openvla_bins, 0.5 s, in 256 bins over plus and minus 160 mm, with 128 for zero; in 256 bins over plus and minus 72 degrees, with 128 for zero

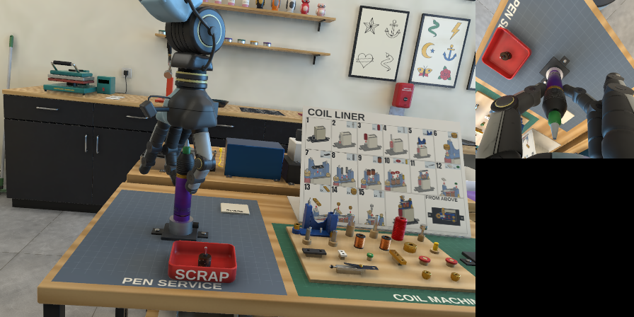R -105 39 739, -10 97 23, -67 -24 70, 26, tips 0 -26 175, 30 103 174, 0 23 177, -30 102 173. Base. Camera 334, 11 -97 -22

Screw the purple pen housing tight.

129 129 128 118 216 150 19 128 128 128 128 128 128 128 128 128 128 127 128 128 128 128
